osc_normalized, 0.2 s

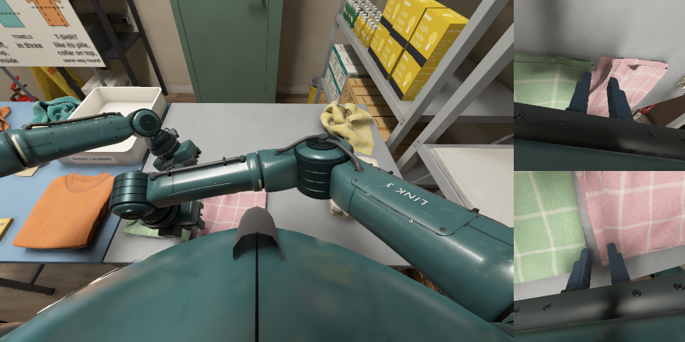R 310 154 859, 17 -20 -97, -1 -98 20, 23. L 438 160 856, -19 -48 -86, 6 -88 48, 24. Base. Head 0 53. Camera 104 0 1347, 61 0 -79, 0 -100 0

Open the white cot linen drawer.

[0.000, -0.014, 0.119, 0.085, 0.008, 0.012, 0.47, 0.019, 0.043, 0.115, 0.146, -0.008, 0.038, 0.47, 0.000, 0.000, 0.000, 0.000, 0.000]
